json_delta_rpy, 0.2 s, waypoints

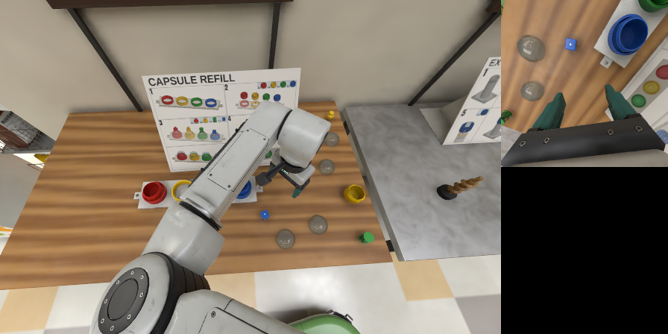R 696 25 90, 0 0 -100, 87 50 0, 74. Base. Head -15 62. Camera 504 179 608, 45 -12 -88, -26 -97 0

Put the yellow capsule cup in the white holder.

{"arm": {"position": {"x": -16.1, "y": -52.6, "z": 0.2}, "rotation": {"roll": -0.3, "pitch": 0.1, "yaw": 4.4}}, "head": {"pan": 0.0, "tilt": -0.1}}
